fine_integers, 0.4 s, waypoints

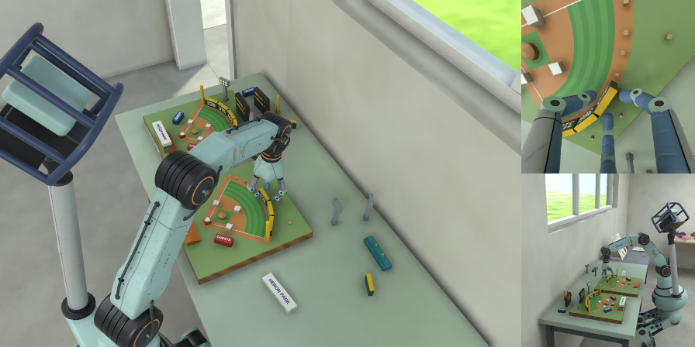R 488 143 62, -11 0 -99, 97 -21 -11, 38, tips 0 -27 146, 23 14 146, -23 13 146. Base. Camera -77 -582 1154, 41 54 -74, 79 -61 -1
48758,14260,6211,-23861,-19323,1271,3784,0,-2701,14641,2329,1376,14616,-2313,1333,14648,0,0,0

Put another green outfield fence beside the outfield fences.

49594,7823,9643,-23867,-19316,1263,3940,0,-2764,14597,2361,1382,14618,-2368,1396,14646,-16,-27,0
